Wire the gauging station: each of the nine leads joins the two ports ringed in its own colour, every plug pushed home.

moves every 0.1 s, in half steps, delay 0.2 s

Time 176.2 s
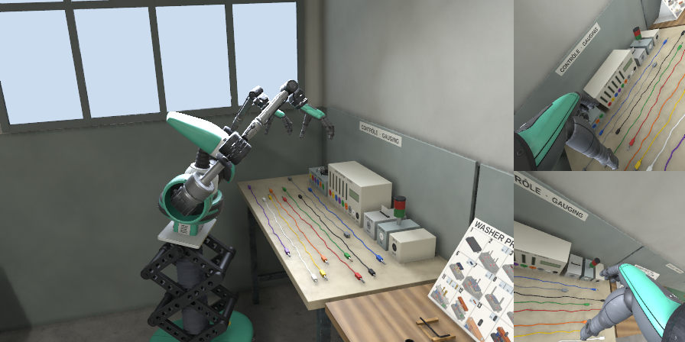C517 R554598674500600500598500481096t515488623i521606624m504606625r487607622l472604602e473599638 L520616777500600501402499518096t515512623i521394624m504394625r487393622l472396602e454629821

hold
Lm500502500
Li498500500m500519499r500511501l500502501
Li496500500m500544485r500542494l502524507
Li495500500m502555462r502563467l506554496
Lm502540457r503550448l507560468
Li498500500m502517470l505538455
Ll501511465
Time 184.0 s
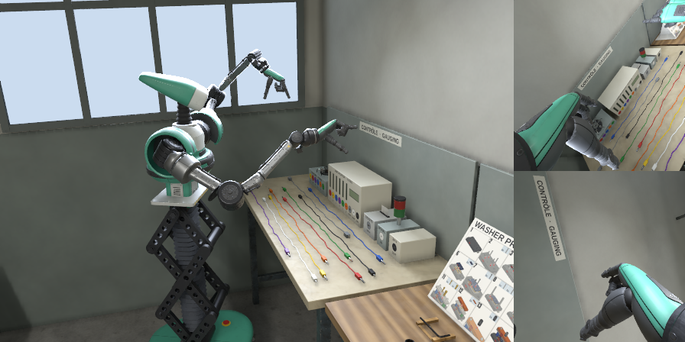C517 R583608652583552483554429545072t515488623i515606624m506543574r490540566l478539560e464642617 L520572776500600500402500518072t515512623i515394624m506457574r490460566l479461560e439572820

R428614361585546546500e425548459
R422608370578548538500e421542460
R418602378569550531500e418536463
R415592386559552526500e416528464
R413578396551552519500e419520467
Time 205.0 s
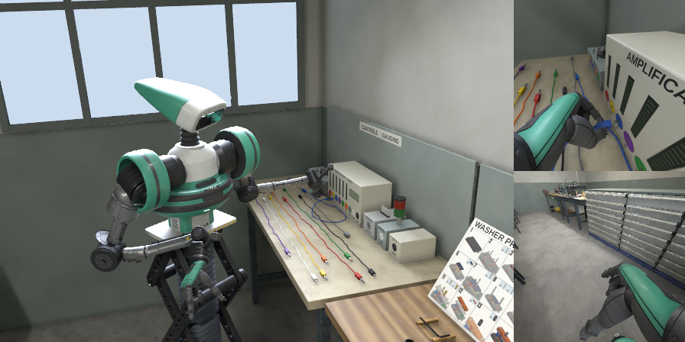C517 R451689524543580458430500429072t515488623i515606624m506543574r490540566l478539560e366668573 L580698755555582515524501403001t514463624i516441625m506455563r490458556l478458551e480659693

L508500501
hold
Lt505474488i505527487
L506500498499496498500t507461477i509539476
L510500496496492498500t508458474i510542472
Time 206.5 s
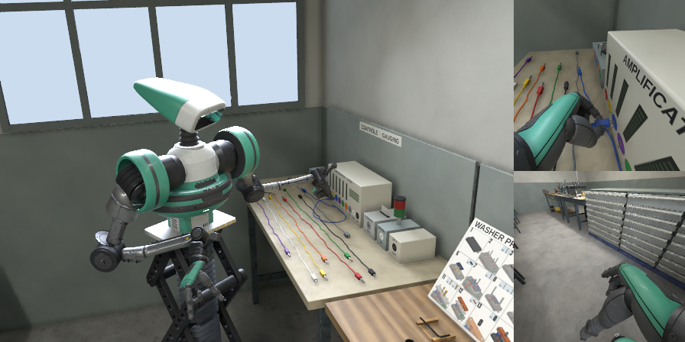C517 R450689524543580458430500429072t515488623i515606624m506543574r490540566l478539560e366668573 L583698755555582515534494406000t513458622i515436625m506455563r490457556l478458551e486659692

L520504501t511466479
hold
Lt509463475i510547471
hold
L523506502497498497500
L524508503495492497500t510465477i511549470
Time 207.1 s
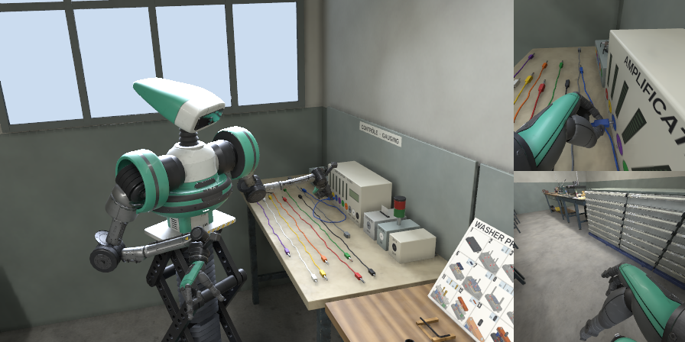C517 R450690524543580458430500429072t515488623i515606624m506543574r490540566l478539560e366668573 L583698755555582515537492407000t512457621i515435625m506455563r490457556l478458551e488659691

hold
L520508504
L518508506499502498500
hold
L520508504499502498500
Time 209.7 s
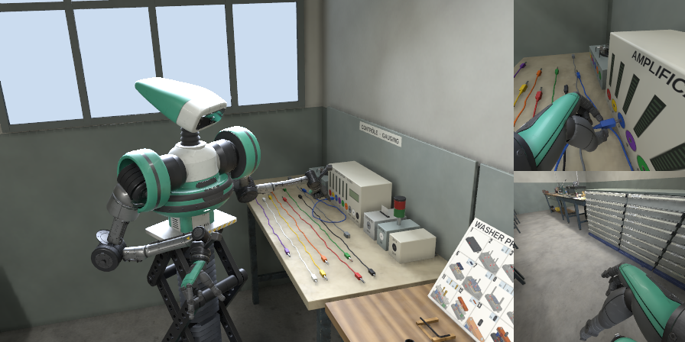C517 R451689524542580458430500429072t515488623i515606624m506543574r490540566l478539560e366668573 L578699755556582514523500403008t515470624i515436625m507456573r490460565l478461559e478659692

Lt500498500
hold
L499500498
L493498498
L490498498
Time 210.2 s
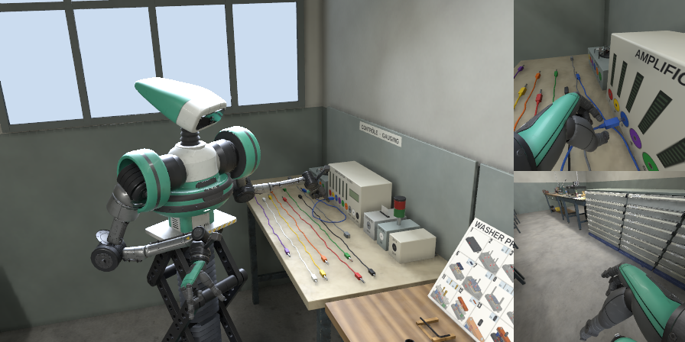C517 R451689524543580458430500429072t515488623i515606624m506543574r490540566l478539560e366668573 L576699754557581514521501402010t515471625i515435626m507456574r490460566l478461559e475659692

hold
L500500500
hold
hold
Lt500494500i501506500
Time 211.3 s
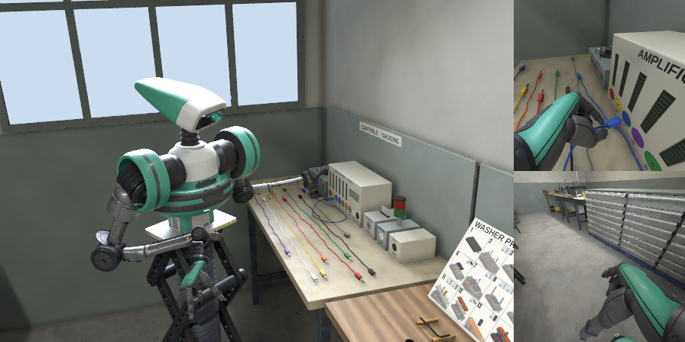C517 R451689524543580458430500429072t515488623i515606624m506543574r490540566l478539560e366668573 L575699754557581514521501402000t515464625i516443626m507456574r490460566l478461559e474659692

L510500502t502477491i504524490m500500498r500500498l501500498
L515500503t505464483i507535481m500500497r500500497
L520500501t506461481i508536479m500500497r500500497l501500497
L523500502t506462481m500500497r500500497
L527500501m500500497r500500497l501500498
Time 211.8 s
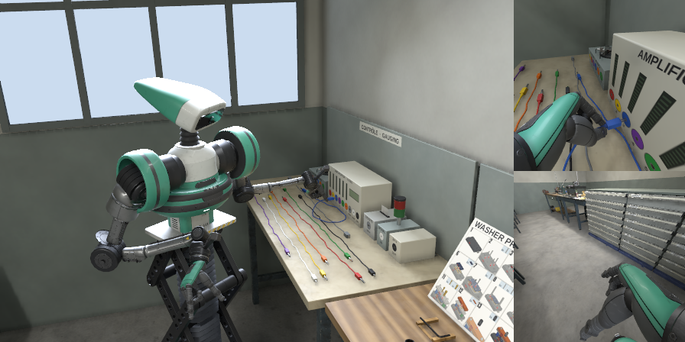C517 R451689524543580458430500429072t515488623i515606624m506543574r490540566l478539560e366668573 L576699755556581514522501402000t513462625i516447626m507456571r490460563l479461557e475659692

L531502502m500500497r500500497l500500498
L534506502t508467484i507532482m500500497r500500497l500500498
L537506503t507472488i505527487m500500497l500499498
L537506503t507477491i504522490r500499498
Lt506482494i503516493r500498500
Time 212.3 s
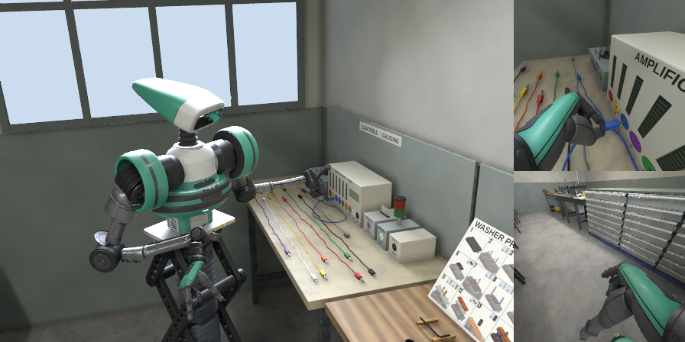C517 R450690524543580458430500429072t515488623i515606624m506543574r490540566l478539560e366668573 L577698755555582514523502403000t510462624i516448626m507456567r490460559l479461554e478659693

L533506501t506488497i502511496m500500501l500500501
L528506499t506489497i502509497m500500503r500499502l500500502
L523506499
L520506499m500500503r500501503l500500502
L520506499
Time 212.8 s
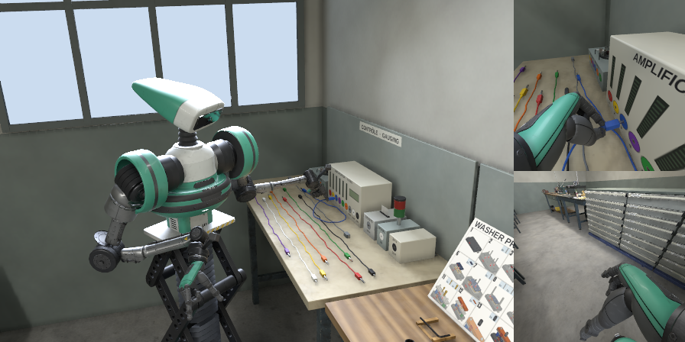C517 R450690524543580458430500429072t515488623i515606624m506543574r490540566l478539560e366668573 L577698755556582514523502403000t511462625i516447626m507456567r490458560l479460554e477659692

Lm500500502
Ll501501501
hold
Lt504491497i501508497r500500501
Lt504498499i500501499m500500502r500500502l500500502
Lt504506500i499492500m500500503
Lt504508500i499490500m500500504r500500502l500500502
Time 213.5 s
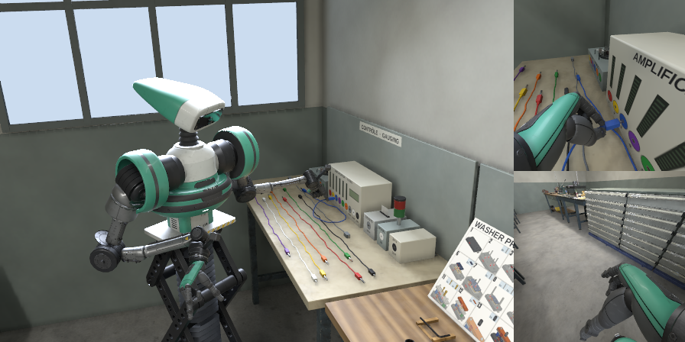C517 R450690524543580458430500429072t515488623i515606624m506543574r490540566l478539560e366668573 L577698755556582514522502403000t511463625i516446626m507456571r490460563l479461557e477659692

Lt502508500i499489500r500500502l500500502
Li499489500
Lt500501500i499489501
Li499493500
L504500502i500501500
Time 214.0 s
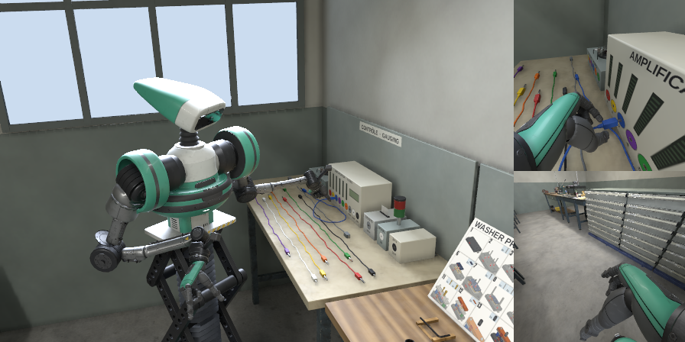C517 R451689524543580458430500429072t515488623i515606624m506543574r490540566l478539560e366668573 L580699755557581514521502402011t515471625i515433625m507456575r490459566l479461560e478659692

L510494502i500504500
L513492502
hold
hold
hold
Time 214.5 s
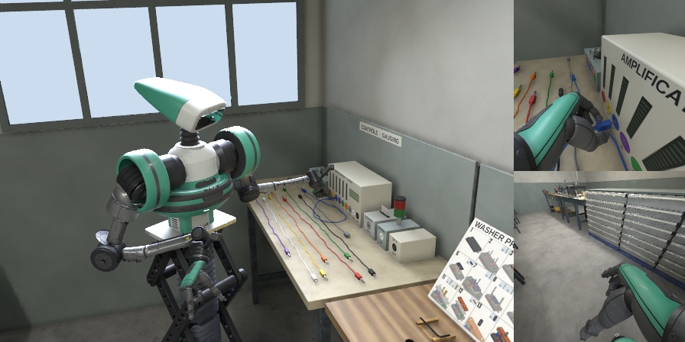C517 R451689524543580458430500429072t515488623i515606624m506543574r490540566l478539560e366668573 L582698755557581514521501402010t515471625i515435625m507456575r490459566l479461560e481658693

hold
Lt500495500i501504500
hold
Lt500495500i500504500
Lt500495500i500499500
Lt500496499i500504499
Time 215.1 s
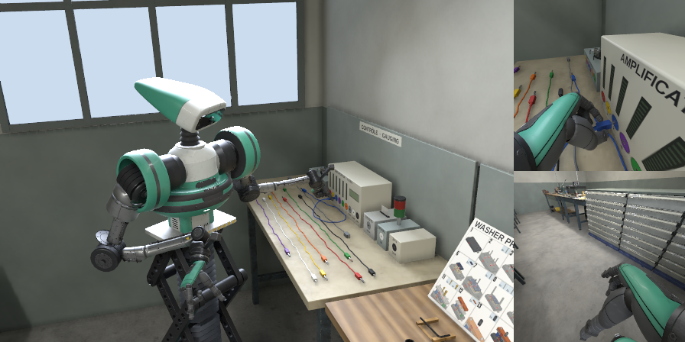C517 R451689524543580458430500429072t515488623i515606624m506543574r490540566l478539560e366668573 L582698756557581514521502402005t515467625i516438626m507456575r490459566l479461560e480658693

Lt501487495i502514495m500500497r500500498l500500498
L500500500t502479491i504524491r500500497l501500497
Lt503476490i505525489m500500497
Lm500500497r500500497l501499497
Lt502477490m500500497r500500497
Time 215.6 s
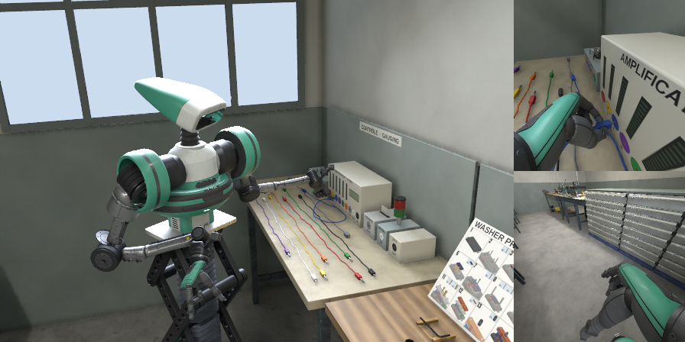C517 R451689524543580458430500429072t515488623i515606624m506543574r490540566l478539560e366668573 L582698756557581514521501402001t515464624i516440625m507456572r490459564l479461558e480659693

Li504523490m500500497l500500498
Lm500500497r500500497l500500498
hold
L506496498499500498500t503468484i500531484m500500497r499499497l500499498
L510496496496496498500t505456473i500539474m500500497l500499498
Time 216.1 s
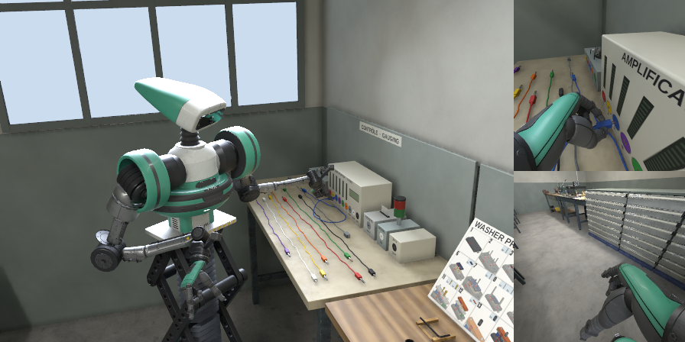C517 R451689524543580458430500429072t515488623i515606624m506543574r490540566l478539560e366668573 L581699756556582514522501402001t517464624i523441625m507456568r491460560l479460554e480659693

L515496495493492498500t507456472i503540473m500500497
L516500497492488499500t509456472m500499498r500499499l500499499
L517500496490488498500m500499498r500499499l500499499
L516500497
Lt513459474i510543472r500499499
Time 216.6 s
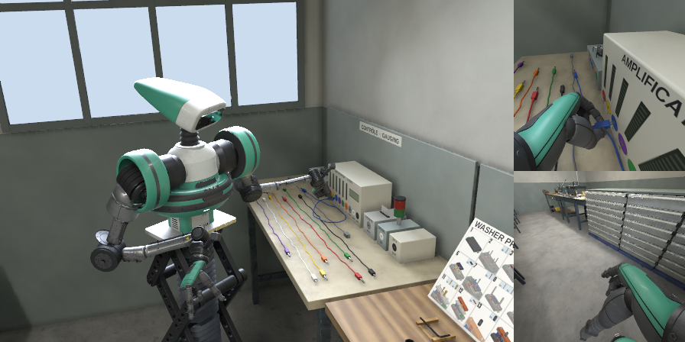C517 R451689524543580458430500429072t515488623i515606624m506543574r490540566l478539560e366668573 L583698756556582514529496404000t511462623i516440624m507455564r490458557l478458552e485659692

hold
hold
L517502501499498498500
L520504501496494498500
L521504500
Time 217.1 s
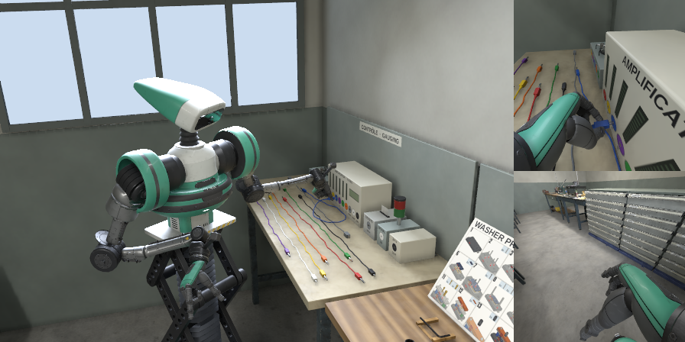C517 R451689524543580458430500429072t515488623i515606624m506543574r490540566l478539560e366668573 L583698755556582514531495405000t511461622i516439624m507455563r490457556l478458551e486659692

hold
hold
L523506502497498497500t511460475i510544473
L525506502495496497500
L524506503
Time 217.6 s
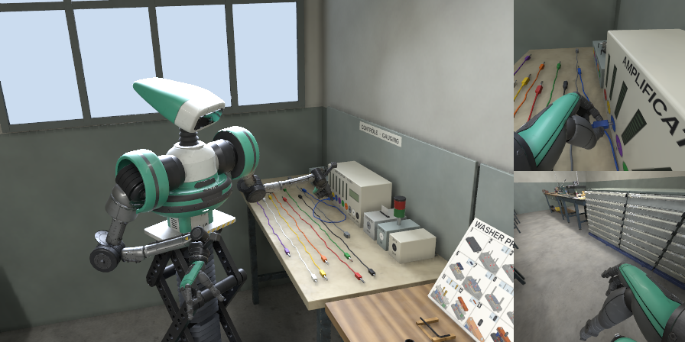C517 R450690524543580458430500429072t515488623i515606624m506543574r490540566l478539560e366668573 L583698756556582514535493406000t510460622i516439624m507455563r490457556l478458551e488659691

L521508503499500498500
hold
hold
Lt511470484i507536482
Lt504489496i502513496
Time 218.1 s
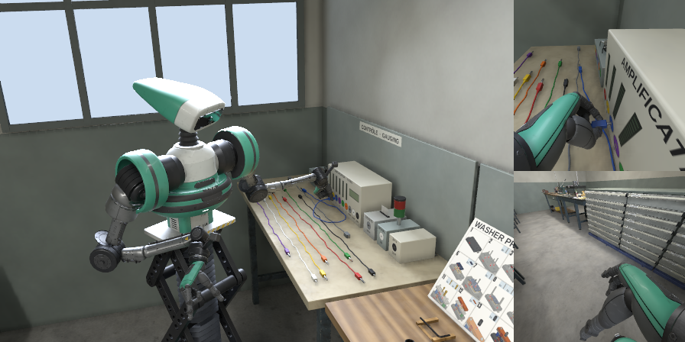C517 R450690524543580458430500429072t515488623i515606624m506543574r490540566l478539560e366668573 L584698756556582514538491408000t506458621i515438625m507455563r490457556l478458551e489659691

Lt500501500i500499500
Lt501501500i500499500
Lt501502500i500499500
Lt501502500i500499500
L496496498
L485496497503506500500e477498507
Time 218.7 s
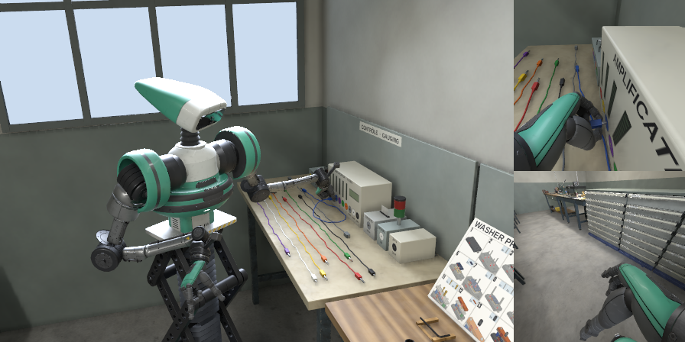C517 R451689524542580458430500429072t515488623i515606624m506543574r490540566l478539560e366668573 L587700756556582514536490407001t506461621i515435625m507455563r490457556l478458551e491658691

L473498497507512502500
L468498496510514502500
L466498498511514504500t501501501i500501500m500500501r500500501l500500501
L468498496513516502500t501501501i500502500
L468498496510514502500t501501500i500504500
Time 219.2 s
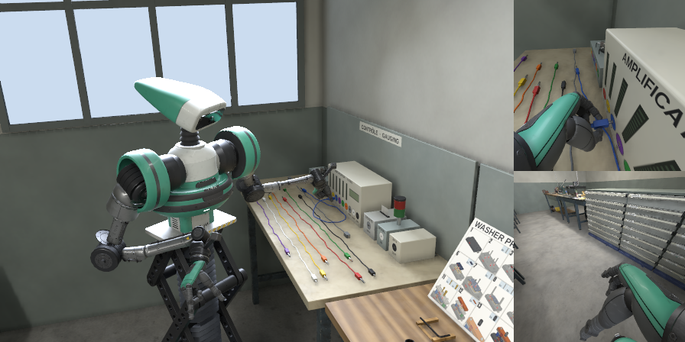C517 R451689524543580458430500429072t515488623i515606624m506543574r490540566l478539560e366668573 L582699755556581513529495404003t506463621i515434625m507455563r490457556l478458551e481659692

L479498497506508500500t502503501i500503500m500500502r500501502l500501501
Lt505506501i500501500m500501506r500502504l501503503
Lt506506502i500499500m500501504r500501504l501501503
Lm500502505l500500502
Lt503502501m499501504r500500502l500500502
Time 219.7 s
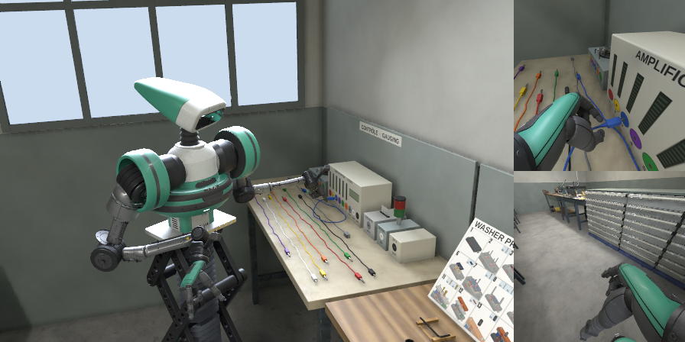C517 R451689524543580458430500429072t515488623i515606624m506543574r490540566l478539560e366668573 L576699754557581514522501402006t510467623i515437625m507456567r490459560l478460554e475659692

Lm499501504r500500502
Lt501495500i500504500m499499504r500501505l501501504
Lt501495500m500499503
Li501505500
Lt500496500i500505500
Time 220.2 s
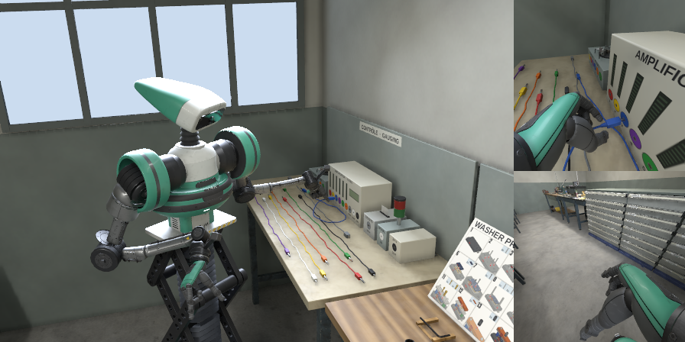C517 R451689524543580458430500429072t515488623i515606624m506543574r490540566l478539560e366668573 L577699754557581514522501402006t514468624i515438625m506457573r490460565l479461558e475659692

Li500505500
Lt500496500i500505500
Lt500496500
Lt501500500i500502499
Lt501488495i502514494m500500499r500500498l500500499
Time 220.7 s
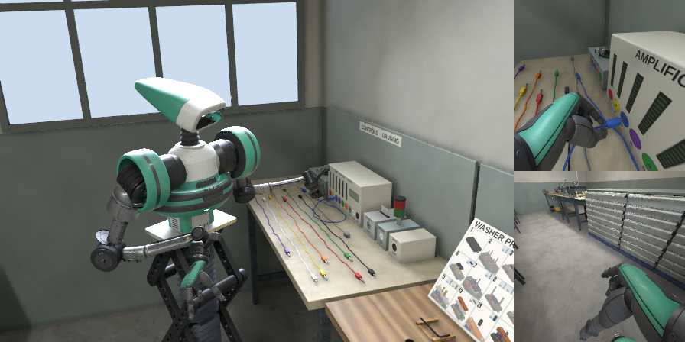C517 R451689524543580458430500429072t515488623i515606624m506543574r490540566l478539560e366668573 L577699754557581514522501402000t515463624i516443626m506456574r490460566l479461559e475659692

Lt503474488i505528487m500500497r500500497l500500497
Lt504465483i507535481r500500497
Lm500500497r500500497l501499497
L504500499m500500497r500500497
L513502502m500500497r500500497l501499498
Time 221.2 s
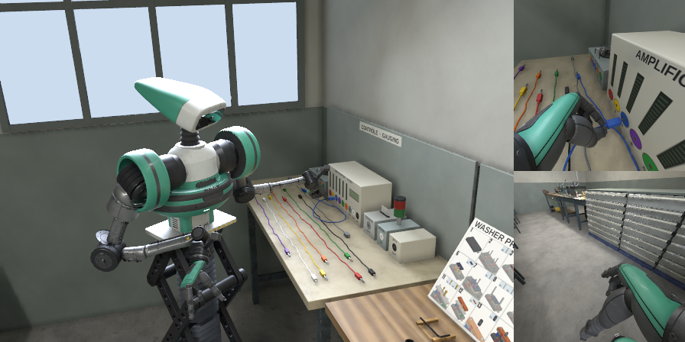C517 R451689524543580458430500429072t515488623i515606624m506543574r490540566l478539560e366668573 L576699755556581514522501402000t515462624i517446625m506456571r490460563l479461557e475659692

L520500501500502500500t504466482i507534480m500500497r500500497l500500498
L525500502
L530502504m500500497r500499497l500500498
L532508504t505474487i506530483m500500497l500499498
L539510506t505473486i507531482m500500497
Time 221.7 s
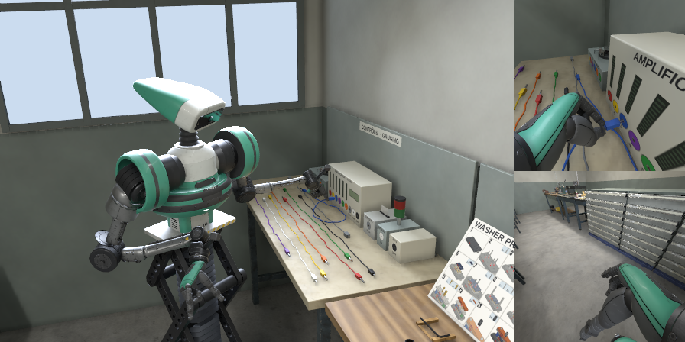C517 R450690524543580458430500429072t515488623i515606624m506543574r490540566l478539560e366668573 L577698755556582514522501402000t514456622i517448625m506456567r490460559l479460554e477659692

L546510508i507532481m500499498r499499499l500499499
L548512506t506472485m500499498l500499499
Lr500499499
L528520502i507532481r500499499
L513520500t515472486e496500501
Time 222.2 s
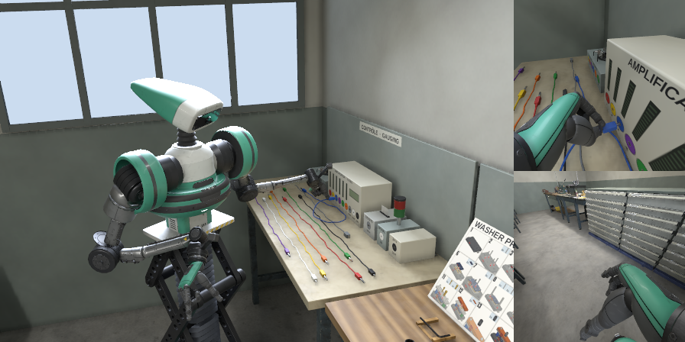C517 R450690523543580458430501429072t515488623i515606624m506543574r490540566l478539560e366668573 L580696756556582514522502403000t504456621i517448625m506455563r490459557l478458551e481658693

L506520498r500499499e487502500
L502520496
L499520496
hold
hold
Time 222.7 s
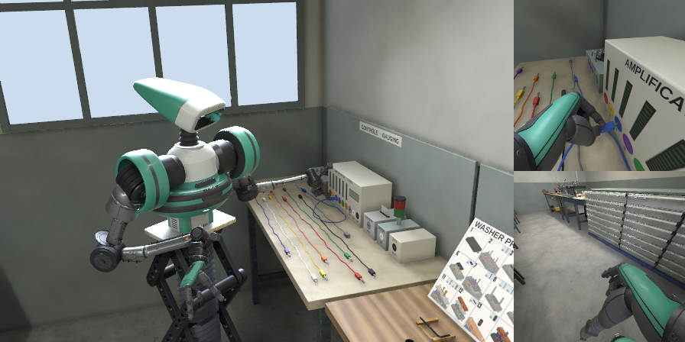C517 R451690524543580458430500429072t515488623i515606624m506543574r490540566l478539560e366668573 L580696755557581514522502402000t505455621i517448626m506455563r490457556l478458551e478658693

hold
Lt512482492i504524487m500500503r500501502l500501501
Lt510501500i500504496m500501506r500502506l501501503
Lt509514503i498490500m500503509r500503506l501502507
Lt510516503i498488500m500501508r500501507l500502504
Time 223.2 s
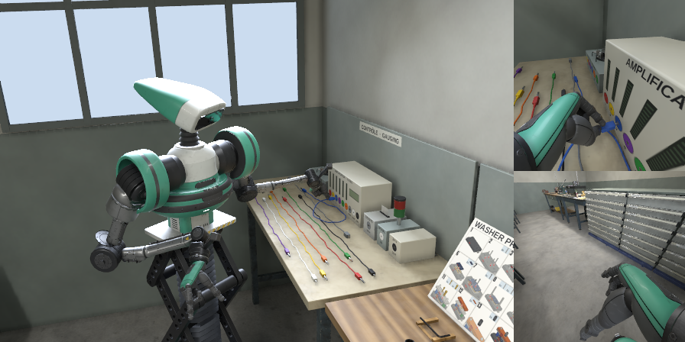C517 R451690524543580458430500429072t515488623i515606624m506543574r490540566l478539560e366668573 L580697755557581514522502402000t506455621i517447625m506456566r490459558l478459552e478658693

Lt511518504i497486501l500501502
Lt509514502i497487501r500499503l500500502
Lt501503501i497488502r500500502
L501510502t498498500i498491502m500500501
L507498502t497496500i500501501l500500501
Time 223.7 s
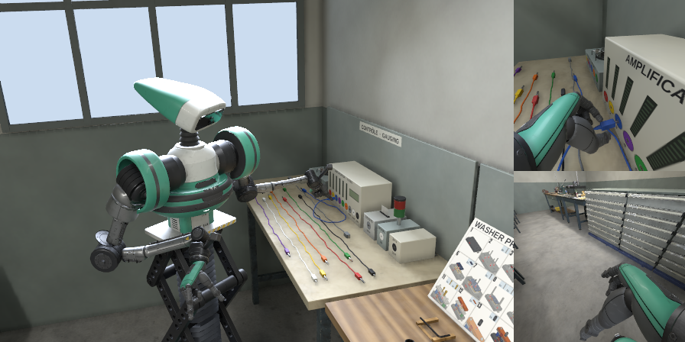C517 R451690524543580458430500429072t515488623i515606624m506543574r490540566l478539560e366668573 L580699755557581513521501402015t518475625i515432625m506457574r490460566l478460558e478659693

L513494502i500505500
L511494501i501506500
hold
hold
Ll501501501
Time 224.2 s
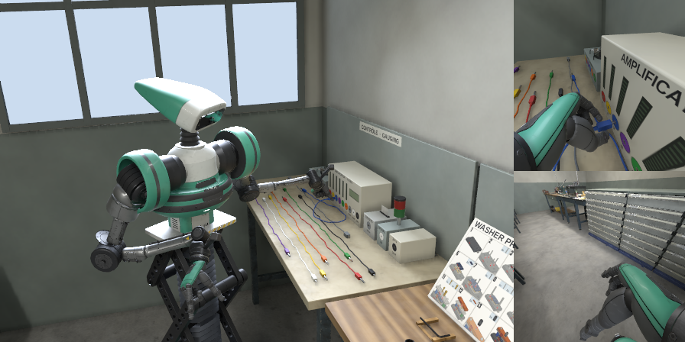C517 R451689524543580458430500429072t515488623i515606624m506543574r490540566l478539560e366668573 L582698755557581513521501402010t515471625i515435626m506457574r490460566l478460559e480658693

Lt500497500i501505500
Lt500494500i501507500
Li501507500
Lt500494500i500502499
Lt500498500i500503499
Lt501490497i502514496m500500499r500500499l500499499
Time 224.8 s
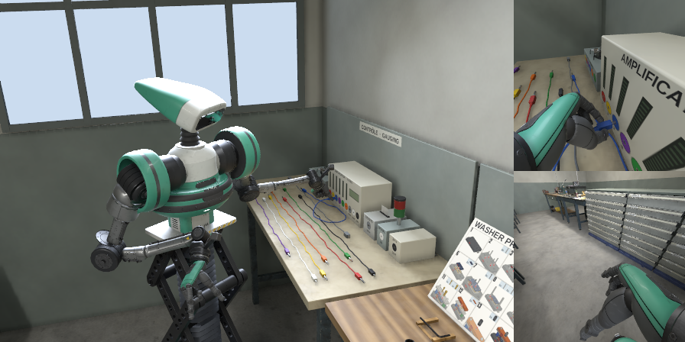C517 R451689524543580458430500429072t515488623i515606624m506543574r490540566l478539560e366668573 L582698756557581513521501402003t515467625i516439627m506457574r490460566l479461560e480658693

Lt502481492i504524491m500500497r500500497l500500497
Lt502475489i505530487
Lm500500497r500500497l501500497
Lm500500497r500500497l501499497
Li504528487m500500497
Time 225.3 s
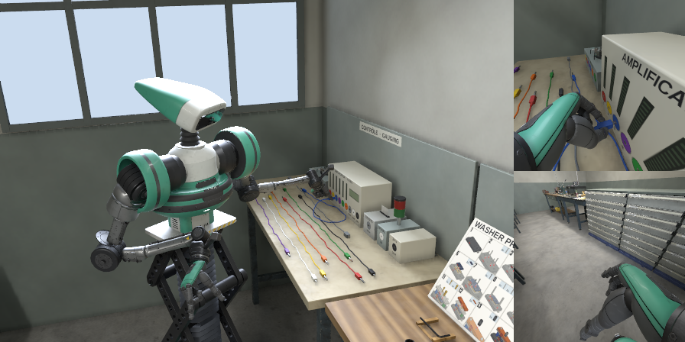C517 R451689524543580458430500429072t515488623i515606624m506543574r490540566l478539560e366668573 L582698756557581513521501402000t516464624i517441626m506457571r491460563l479461557e480658693

Lt502476490m500500497r500500497l500500498
Lm500500497r500500497l500500498
L502500499t503471487i506532484m500500497l500500498
L504500499497496500500t506458475i510544471m500500497r499499498l500499498
L509500498494492500500t507456473i511546468m500500497
L515500495490488498500t507456472i511547467m500499498r500499499
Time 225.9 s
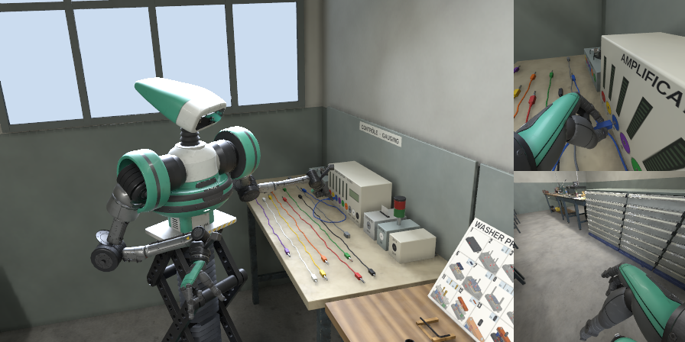C517 R451689524543580458430500429072t515488623i515606624m506543574r490540566l478539560e366668573 L582698756556581513521501402000t515464624i516441626m507456566r491460559l479460553e481658693

L519500497490486498500t507457473m500499498r500499499l500499499
L517500498t508459475i512550466
L516500500499498498500t509462477i512552465r500499499
hold
hold
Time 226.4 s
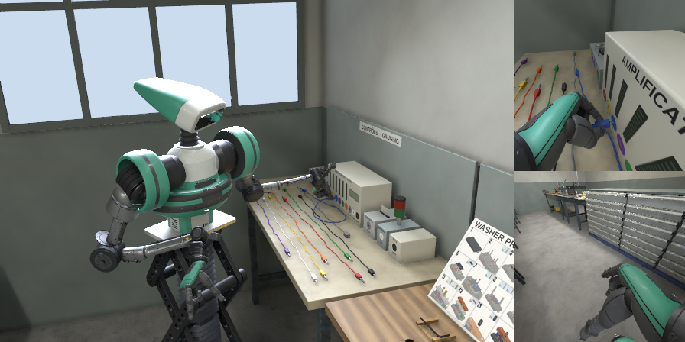C517 R451689524543580458430500429072t515488623i515606624m506543574r490540566l478539560e366668573 L583698755556582514531495405000t512459622i515437626m507455563r490459557l478459551e485659692

L517504501495494497500i513553464r499499499
L520504501492488497500
L520504501493492498500
hold
Lt512465478r500499500
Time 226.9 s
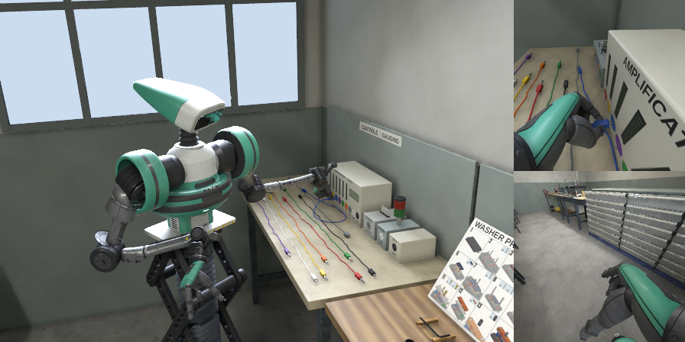C517 R450690524543580458430500429072t515488623i515606624m506543574r490540566l478539560e366668573 L584698755556582514536491407000t511458622i515437626m507455563r490458556l478458551e488659691

hold
L515504503499500498500
L520506501495494497500
L523506502492490497500
L523506502495494497500t511463476i512552467
hold
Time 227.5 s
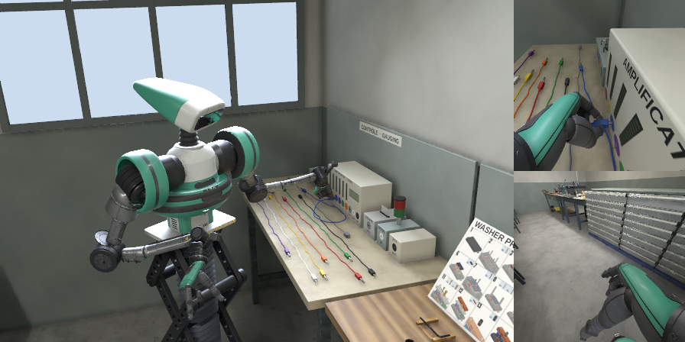C517 R450690524543580458430500429072t515488623i515606624m506543574r490540566l478539560e366668573 L584698755556582514541488410000t510456621i515436626m507455563r490457556l478458551e490659691

hold
hold
L521506503
L525506502
hold
Lt513468479i513555466
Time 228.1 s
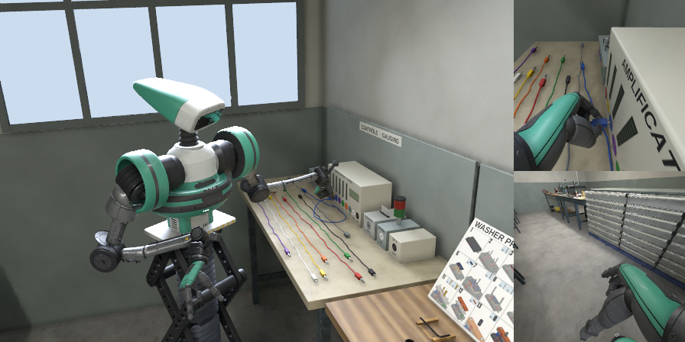C517 R450690524543580458430500429072t515488623i515606624m506543574r490540566l478539560e366668573 L585698755556582514542487410000t508454620i515434627m507455563r490457556l478458551e492659691

hold
hold
L520506504t507483492i506532489
Lt501500500i500501500
Lt501501500i500499500
Lt502501500i500498499
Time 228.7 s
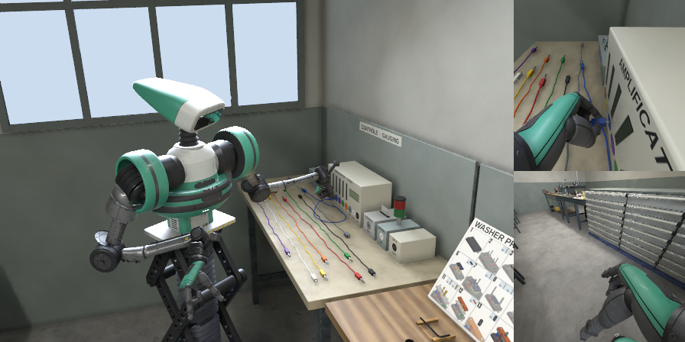C517 R450690524543580458430500429072t515488623i515606624m506543574r490540566l478539560e366668573 L586698755556582514542487410000t506453619i514433627m507455563r490457556l478458551e492658691

Lt501502500i500499499
Lt501502500i500498500
Lt501504500i500497500
Lt500503500
L493500501503504500500t502507502i500503499m500501504r500502503l500500502
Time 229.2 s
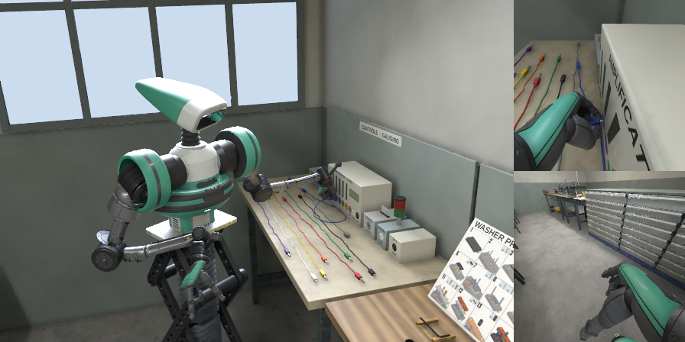C517 R451689524542580458430500429072t515488623i515606624m506543574r490540566l478539560e366668573 L589699755556581513541487410000t507457619i514429627m507455563r490457556l478458551e493658691

L479500500507510502500t505509504i501506499m500502507r500503504l500501503
L467498499513516502500t506509504i501507499m500501508r500502507l501502506e447504509
L463498500515520503500t505506503l501502505
L465498499514520504500t503504502i500503500m499499504r500500504l500500503
L465500496514520504500r500500502l500500502
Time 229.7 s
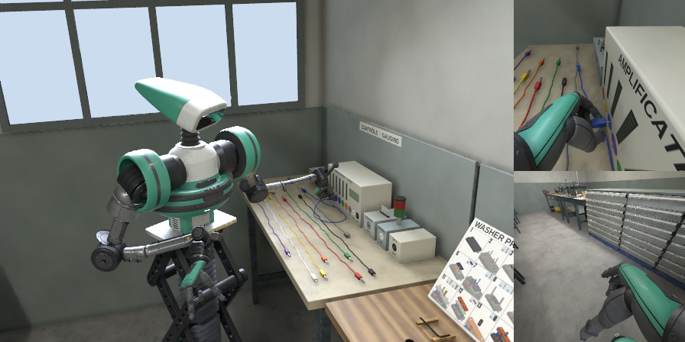C517 R451689524542580458430500429072t515488623i515606624m506543574r490540566l478539560e366668573 L584699755556581514534493406007t513468623i515433625m507457570r490460562l479460556e484659692

L473500497510516502500t501501500m500500502r500500502l500500502
L486500499506508500500
Lm500500501
hold
hold
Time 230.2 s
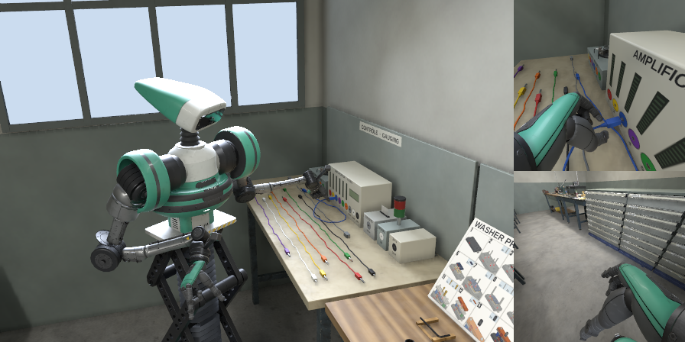C517 R451689524543580458430500429072t515488623i515606624m506543574r490540566l478539560e366668573 L577699754557581514521501402009t515470624i515435626m506457573r490460566l478461559e476659692

Lt500496500i500506500
hold
Lt500496500i501506500
Lt500496500i501506500
Lt500496500i501506500
Lt500496500i500504500
